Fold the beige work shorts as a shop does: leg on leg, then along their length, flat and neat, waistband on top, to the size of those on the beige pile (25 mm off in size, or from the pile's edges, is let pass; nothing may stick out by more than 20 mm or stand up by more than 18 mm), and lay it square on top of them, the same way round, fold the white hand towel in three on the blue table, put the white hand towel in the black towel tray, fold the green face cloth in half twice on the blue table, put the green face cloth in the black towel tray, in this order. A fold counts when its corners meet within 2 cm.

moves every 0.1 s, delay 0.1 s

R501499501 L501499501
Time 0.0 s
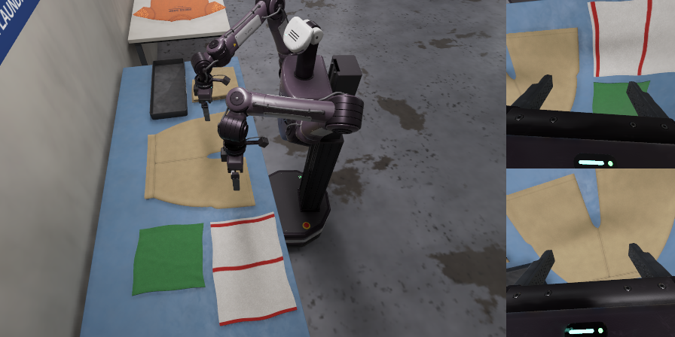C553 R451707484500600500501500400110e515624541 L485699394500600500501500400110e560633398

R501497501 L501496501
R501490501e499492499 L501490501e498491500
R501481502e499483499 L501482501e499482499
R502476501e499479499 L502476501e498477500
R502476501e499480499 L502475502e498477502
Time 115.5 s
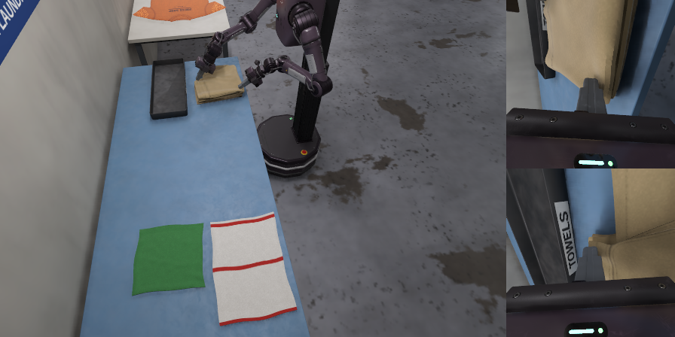C553 R412766620443582491580557516000e490721701 L477764599419557487556582512000e584727553

R501501501
L501501501
hold
hold
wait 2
R500502500500500501500 L502502501
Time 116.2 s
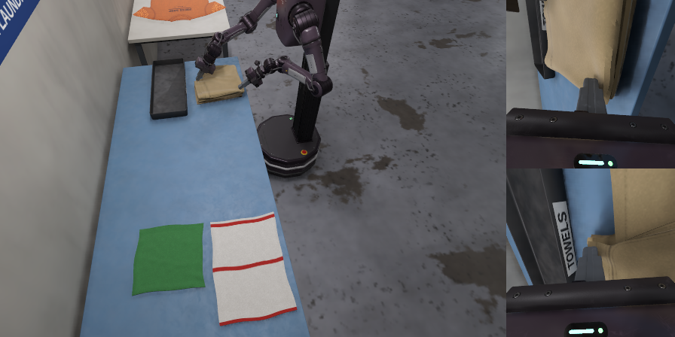C553 R413766620444582490581557516000e490721701 L477764599419557487556582511000e584727553

R500503500 L502504501
R500503501 L502504500501500499500
R501500501 L501499500500500499500
hold
R500500500
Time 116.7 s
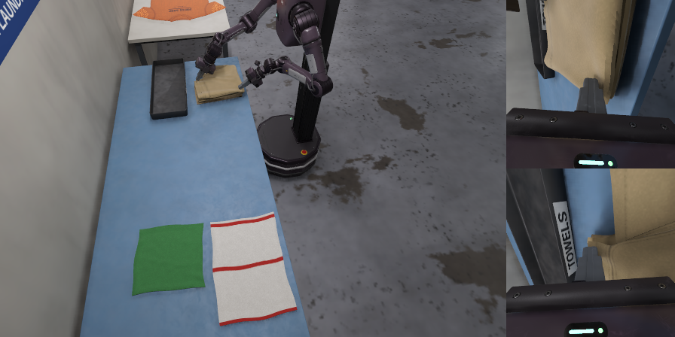C553 R413766620443582490580558516000e490721701 L477765599419557487556582512000e584727553

L501500501
hold
hold
R501497501 L501498500
R501493501 L502495500
R500489501 L502493501501500500500
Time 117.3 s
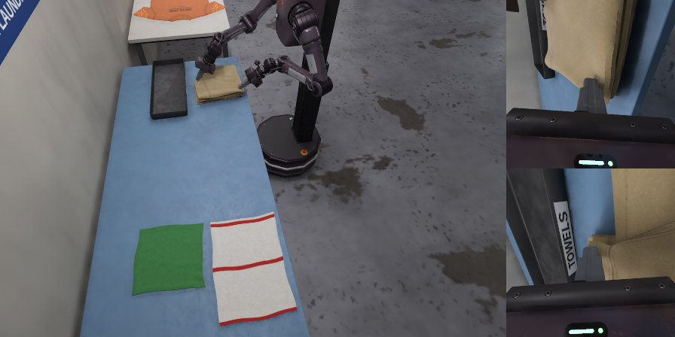C553 R413765620443582491580557516000e490721701 L477764598419557487556582512000e584727553

R501487501 L501491501
R502486501501499500500 L498488500
R501484502501499499500 L494487499
R502484505501499499500 L484486498
R502485509502498499510 L475486496500500499510
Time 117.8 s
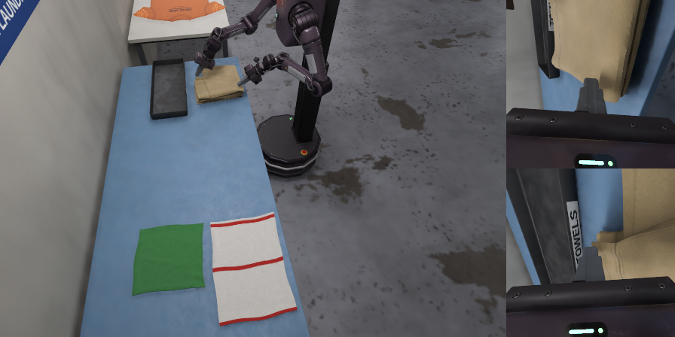C553 R413758621444582491581557517000e491722699 L475759598419558487556582512000e584727554

R502486513503496498508 L470488494501499497508
R502488516504494497513 L468491493501499496513e472509505
R501490520505493496500 L466494493501500496500e470508503
R500491524506492496513 L466495491502499495520e473507505
R500492525506492496500 L471495492502499495500e477506508
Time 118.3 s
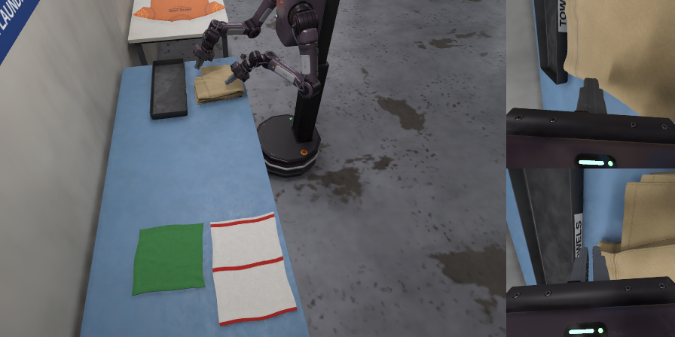C553 R413752630450586491581550530006e496726696 L457754594423563487561578514000e571732557

R500494523505492496515 L478495494502499494525e479505508
R501497519503492496500 L486496498503494492500e465504505
R501499516501493496504 L493496503504490490507e445497496
R500499513500493496500 L496496509505489490500e431484482
R500499512500493496505 L496497510505489490504e427471473
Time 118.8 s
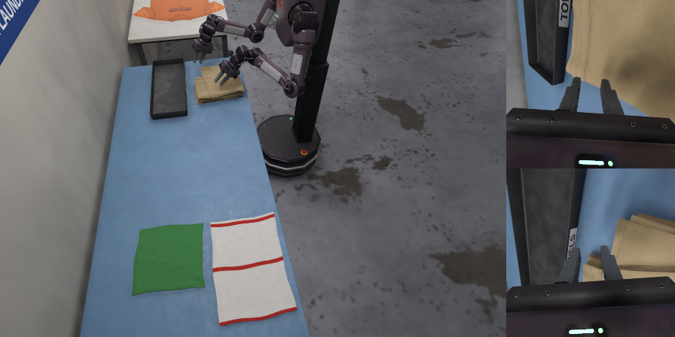C553 R413750640458590489579542545029e501729687 L447752593435574484570567526029e552734559

R500498511500493496500 L497498511504489490500e435466478
R501499510500493496500e503497481 L498497514504489490500e450472492
R502499507500495498500e505500490 L500497511503492492500e472486503
Re506503500 L502498506501496496500e491497505
R502498501500500500500e506504506
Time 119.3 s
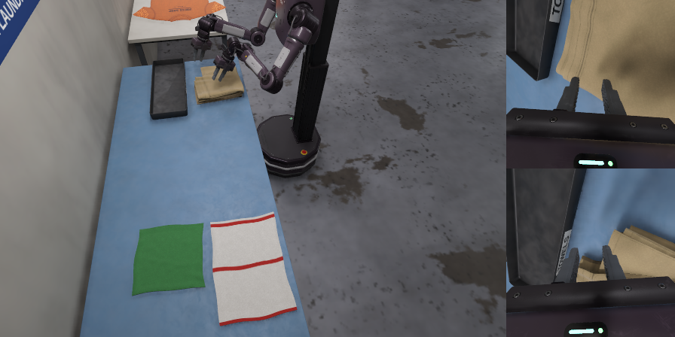C553 R412750645465592484575538554034e504728676 L445751599451585479573553543033e521719550

Re507505508
Re506505507
Re504504507
Re504503506
L501499501
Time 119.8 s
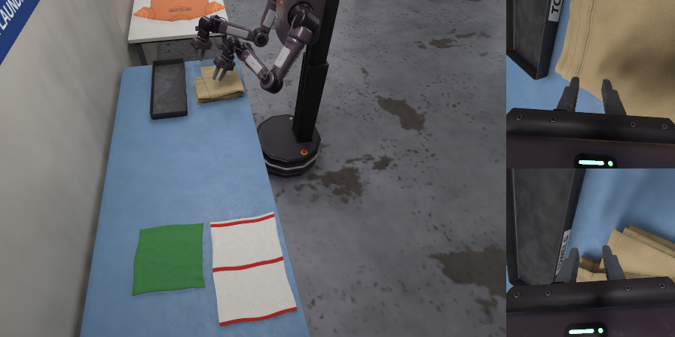C553 R413750645466592484576538554034e509731678 L445751599452585479573553543033e521719550

Re503503506
R501500501500499500503 L501499503501499499504
R501500505500497498500 L499498512502495495500
R500499506500495497500 L498497517502493493500e485498517
R500499504e500499497 L499498511501495496500
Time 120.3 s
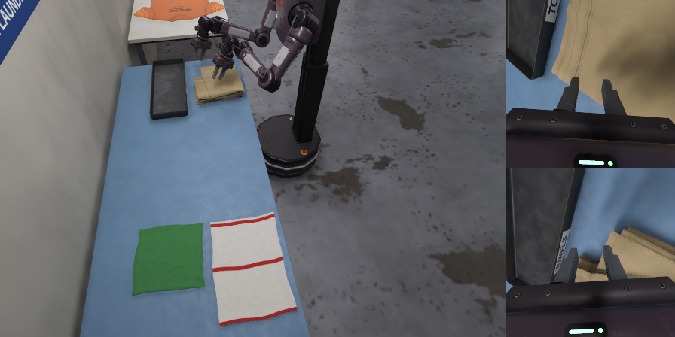C553 R413750646468593483575536556037e510732679 L445751602457587478573548548033e519718552

Re502502504 L501499503501498499500
hold
hold
Re499501505
R500500502500499500504 L500499505501498499504
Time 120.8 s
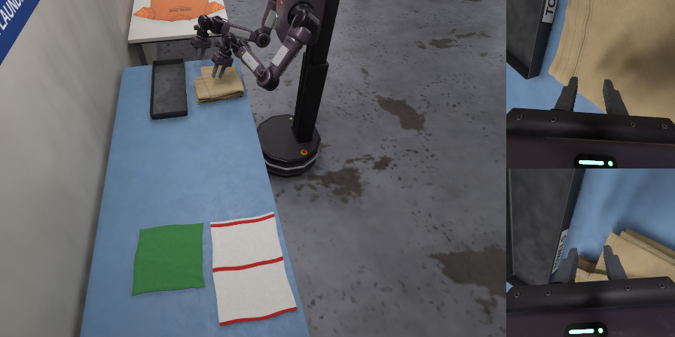C553 R413750647469593482574536557037e511732678 L444750604459589478573546551037e517718554

R501500504500496498500 L499499514502495495500
R501499503499496498500 L499498516502494494500
R501499502499498499500e496498500 L500498510
hold
L502499501501499499500e502504505
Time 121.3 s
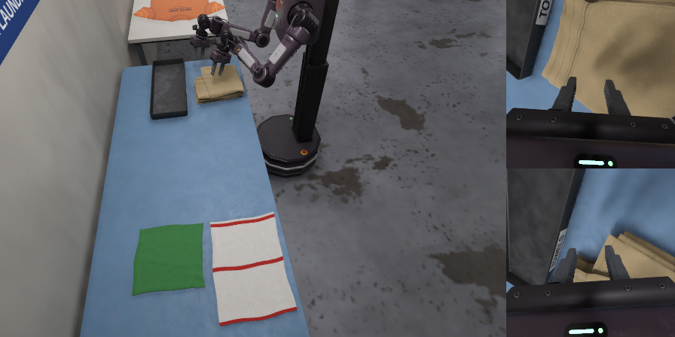C553 R412750648472594480572534560041e510732678 L443750609466592478572540556041e512717560

R502499501500498499500 L501499509502496497500e499505513
R501499502500496498504 L500499517502494495504e496505521
R500500503500496498500 L499498518502494495500e496504523
R501500503500497498500 L499498515502495496500e498504520
R502499501500498499500 L501499508
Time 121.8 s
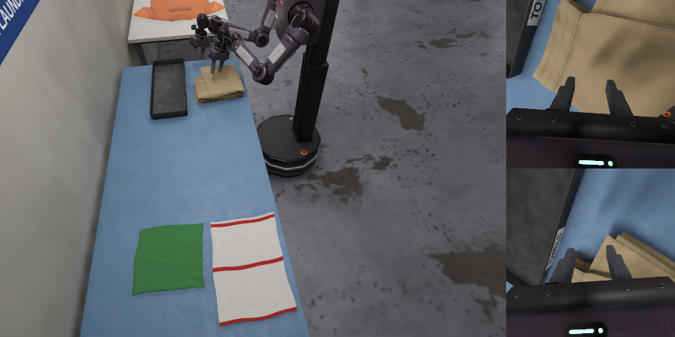C553 R413750649476595478570532564045e509731677 L443750616475594478570533564045e511719566

L502499502500500499500
hold
hold
hold
hold
hold
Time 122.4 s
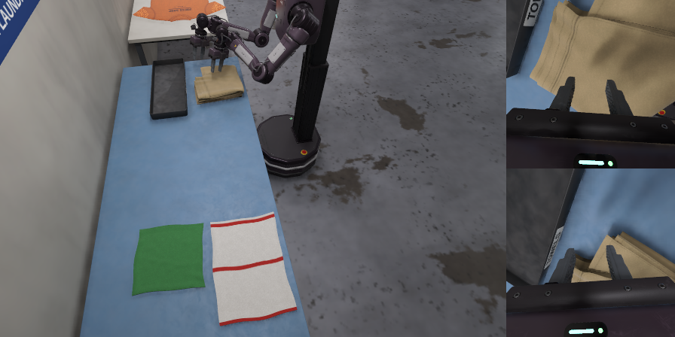C553 R413750649477595478569532565045e509731677 L443750617477595478570532564045e511719569

Re495499503
hold
Re494498504
hold
Re494498503
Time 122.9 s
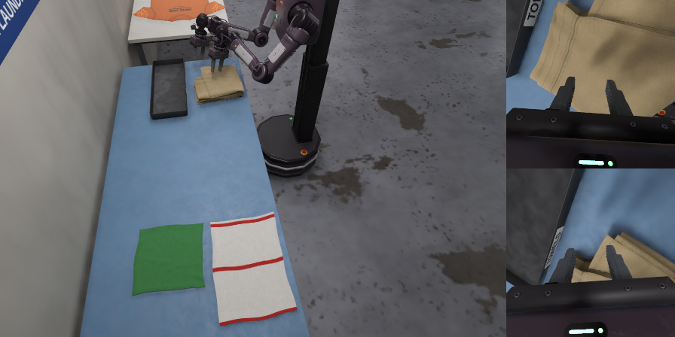C553 R413750649477595478569532565045e508731678 L443750617477595478570532564045e511719569

hold
hold
hold
B501501501
B503504503
B506508507
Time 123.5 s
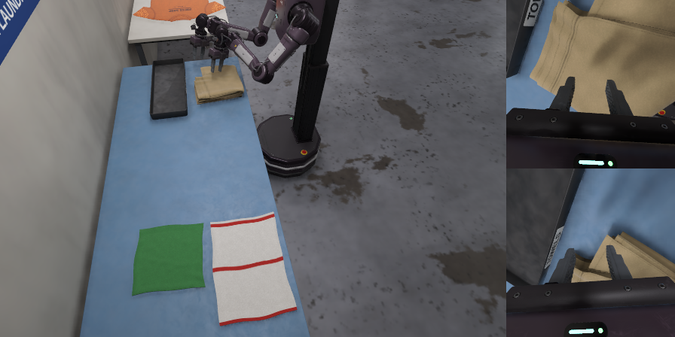C553 R413750649476595478569532565045e507730679 L443750617477595478570532564045e511719569

B510512511
B514517515
B518522519
B521526522
B524529526
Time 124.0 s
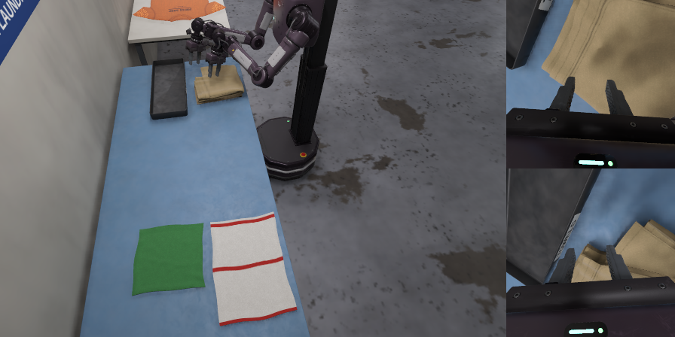C553 R408750633478595477566532568045e501730667 L440750602478595477566532568045e510719558

B526533529
B529537532
B531541535
B534544538
B536546540
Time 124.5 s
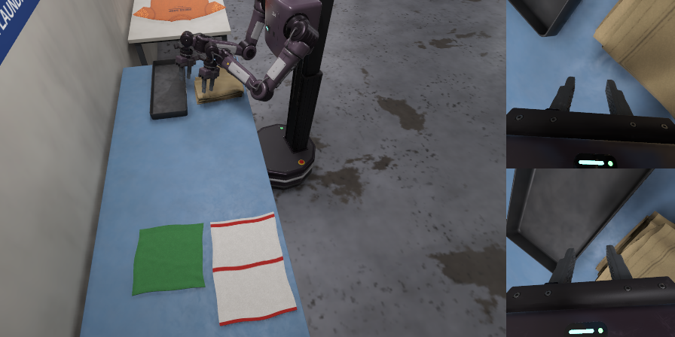C553 R400750598480595475559532574045e488730638 L435750571480595475559532574045e510719530

B538549542
B539551544
B541554546
B542555548
B543556549
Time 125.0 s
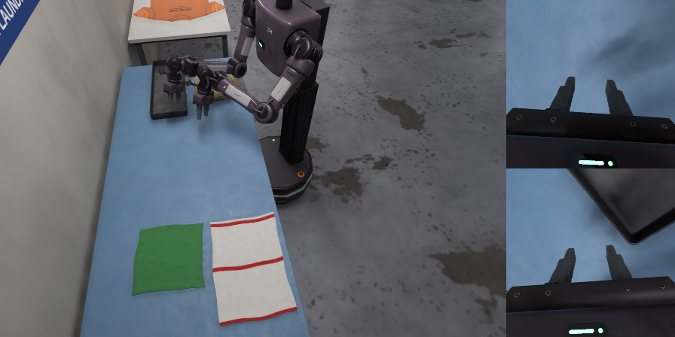C553 R395750541484595472546532583045e475730593 L434750519485595472547532583045e515719490

B543557549
B544558549
B544558549
B544557549
B543557549
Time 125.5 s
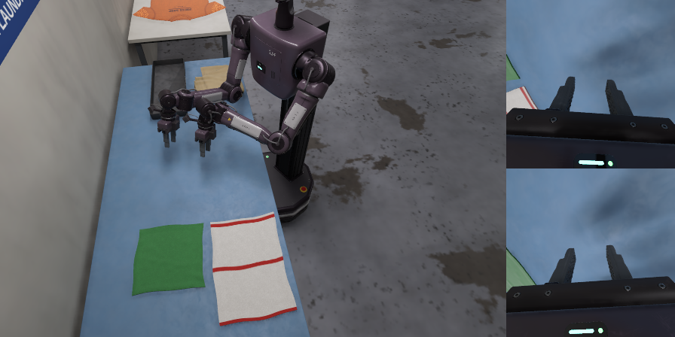C553 R402750474490595470529532590045e470730541 L444750460490595470530532590045e528719447

B542556548
B541554547
B540552545
B539550543
B537548541
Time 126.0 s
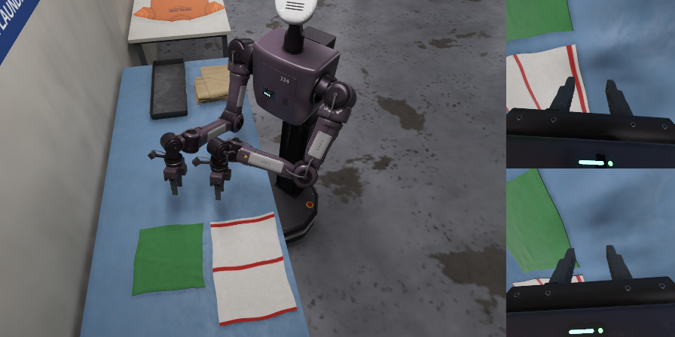C553 R423750406496595468511532594045e475730490 L467750401496595468511532594045e549719408

B535545539
B533542537
B530539534
B528536531
B525532527
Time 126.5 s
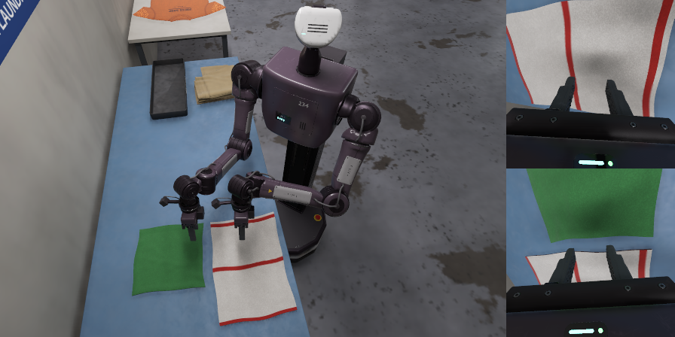C553 R446750359501595468497532595045e485730450 L490750360501595468497532595045e571719380

B522527524
B519523521
B516519517
B512515513
B508511509
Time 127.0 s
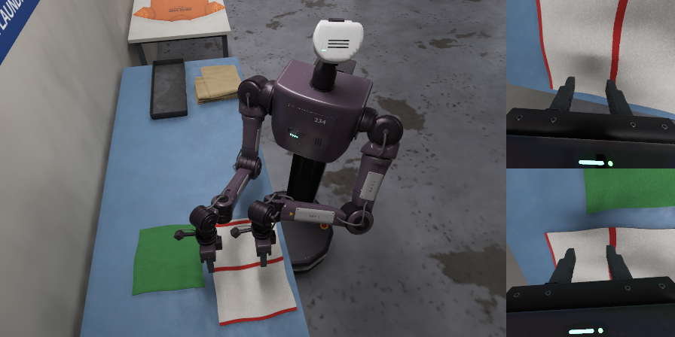C553 R464750333504595468488532594045e494730427 L508750338504595469489532594045e586719365

B505506506
hold
hold
R501504500502500500500 L503504501502500500500
R505509498504499501500 L509509500504499501500e505512514
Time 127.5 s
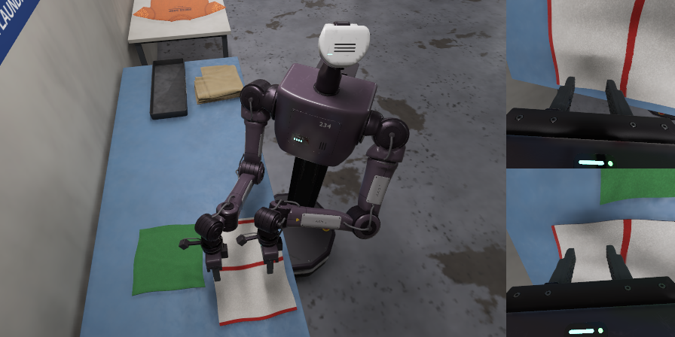C553 R468750327504595468486532594045e497730422 L511750334505595469487532594045e590719362

R507514496506499501500 L513514499505498501500e508515517
R508517495507499501497 L514517500507498501497e506513516
R508520496507498501500 L513520500508498501500
R506521497508498501500 L511522500508498501500
R505522499508499501500 L508523500508499502500
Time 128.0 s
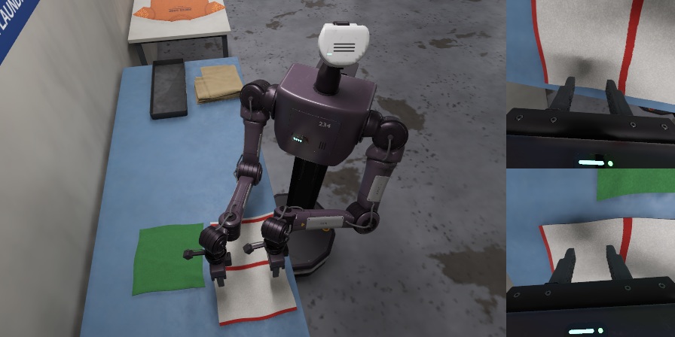C553 R471758325503598480484521596045e495729419 L517758333504598480484520597045e593726370

R505522499508500502500 L505522500508499502500
R504522500508500502500 L504522500508500501500
R503520500507500501500 L503521500507500501500
R502517500506500501500 L502518501505500501500
R501513501505500501500 L501513501504500501500
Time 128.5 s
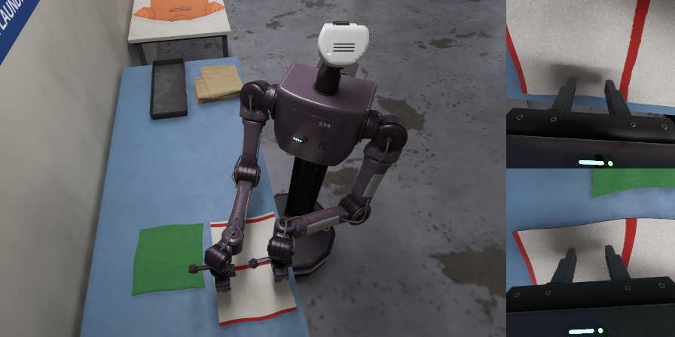C553 R473771324501600495483505598042e493725414 L520771333501600496482504598042e590731380

R501507502 L501507501
hold
hold
hold
hold
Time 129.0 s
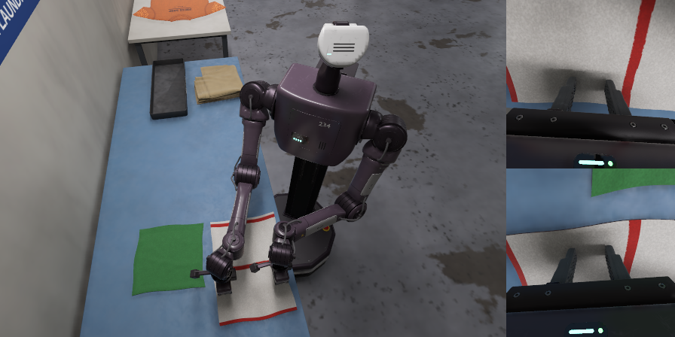C553 R473775324500600500483500598042e493724412 L520775333500600499482501598042e588732383

hold
R501499500 L501499500
L502498499
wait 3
R501500501 L500500501
R501501501 L500502501
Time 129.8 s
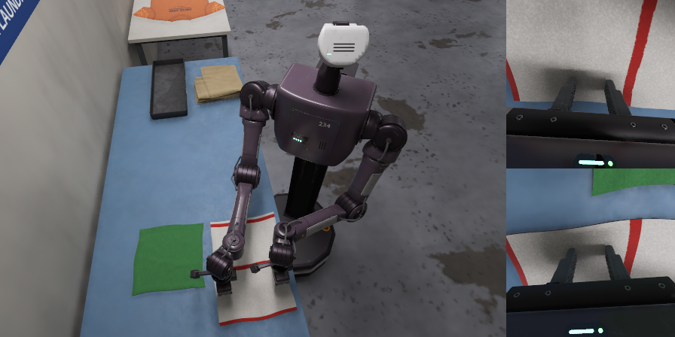C553 R473775324500600500483500598042e493724412 L521775332500600499482501598042e588732383

R500502501 L501503501
R500502501 L501502501
R501502501 L500502501
R501503501 L500502501
hold
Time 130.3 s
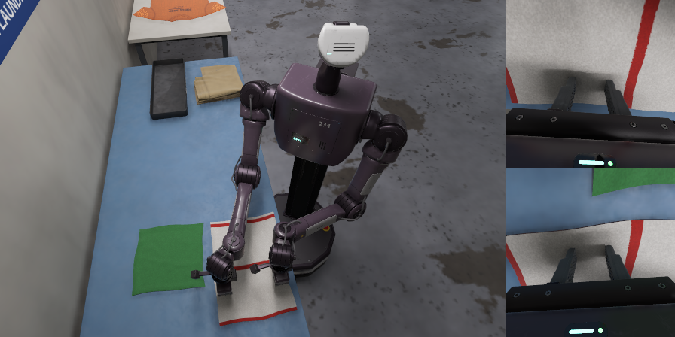C553 R473776324500600500483500598042e493724412 L520776332500600499482501598042e587732384

L500502501
hold
R500503501 L501502501
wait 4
R501503501500500500494 L501503501501500500494
hold
R500502501 L501502501500500500494
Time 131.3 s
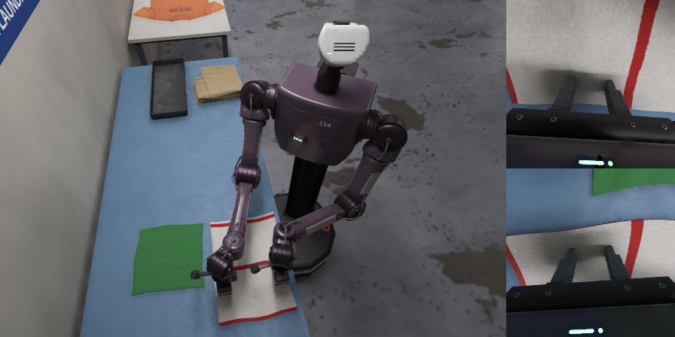C553 R473776324500600500483500598042e493724411 L520776332500600500482500598042e587732384

hold
hold
R501503502
R501503502500500500496 L501503501500500500496
hold
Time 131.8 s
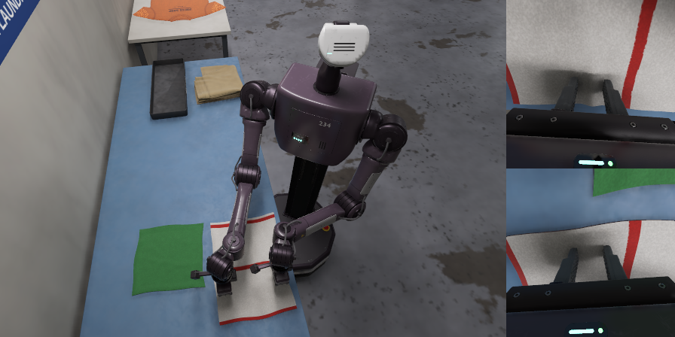C553 R473776324500600500483501598036e493724411 L520776333500600500482500598036e587732384

L501502501
hold
hold
hold
R500504501500500500495 L501502500500500500495
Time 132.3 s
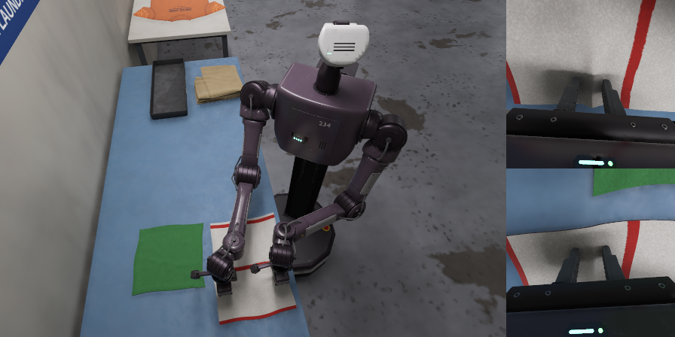C553 R473776324500600499483501598033e493724411 L520776333500600500482500598033e587732384

hold
R501503502
L501503501
hold
hold
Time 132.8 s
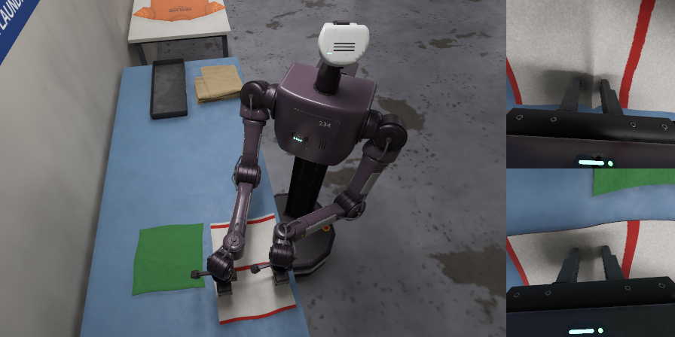C553 R473776324500600499483501598029e493724412 L520776333500600500482500598028e587732384

R500503502501500500495 L501503500500500499496
L501502500
L501502501500500500500
hold
hold
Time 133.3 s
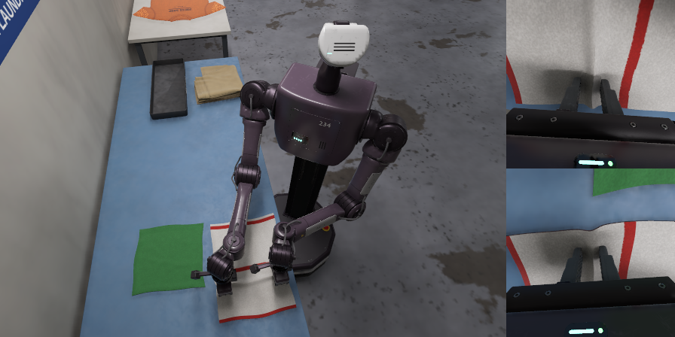C553 R473776324500600500483500598024e493723411 L520776333500600500482500598025e587732384

L501503500
R501504501500500500496 L501503500500500500495
hold
R500503502
hold
